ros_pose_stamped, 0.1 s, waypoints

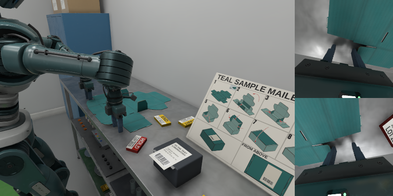R 367 -200 16, 0 -2 -100, 0 -100 2, 49. L 362 200 16, 1 3 -100, 1 -100 -3, 50. Base. Camera 78 -884 474, 51 76 -40, 83 -56 -1
right_pose: {position: {x: 0.3668, y: -0.2000, z: 0.0156}, orientation: {x: 1.000, y: 0.002, z: 0.000, w: 0.011}}
right_gripper: {position: 0.0491}
left_pose: {position: {x: 0.3623, y: 0.1999, z: 0.0157}, orientation: {x: -1.000, y: -0.006, z: -0.004, w: 0.013}}
left_gripper: {position: 0.0499}
base: {forward: 0.0000, left: 0.0000, turn_left: 0.000}

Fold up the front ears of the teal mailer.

right_pose: {position: {x: 0.3668, y: -0.1844, z: 0.0282}, orientation: {x: 0.994, y: 0.002, z: -0.001, w: -0.113}}
right_gripper: {position: 0.0497}
left_pose: {position: {x: 0.3625, y: 0.1837, z: 0.0281}, orientation: {x: -0.994, y: -0.006, z: -0.002, w: -0.110}}
left_gripper: {position: 0.0505}
base: {forward: 0.0002, left: -0.0003, turn_left: 0.000}
